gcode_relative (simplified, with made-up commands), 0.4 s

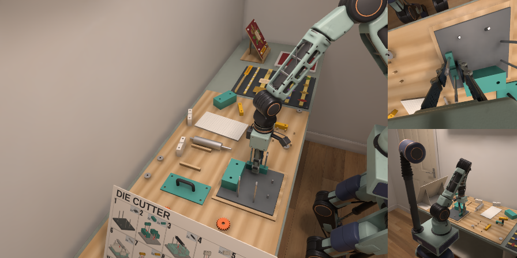R 447 137 878, 0 0 -100, 0 100 0, 31. Base. Camera 337 845 1657, 35 -67 -65, -90 -43 -4

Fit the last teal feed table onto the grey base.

G91 G1 X0.2 Y-0.8 Z71.9 A-0.3 B-1.3 C-2.2 S31.4
